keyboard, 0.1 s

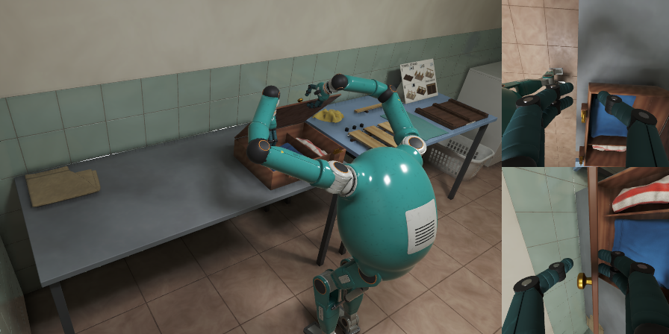R 356 769 1803, -40 67 63, 36 74 -56, 35, tips 0 -27 145, 12 26 147, -12 26 147. L 130 850 1464, -1 100 -1, -55 1 84, 36, tips 0 27 145, 12 -26 147, -12 -26 146. Base. Camera 1153, 4 55 83, 100 -8 0

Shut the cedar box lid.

R> d4 f8 s7 x2 L> x1
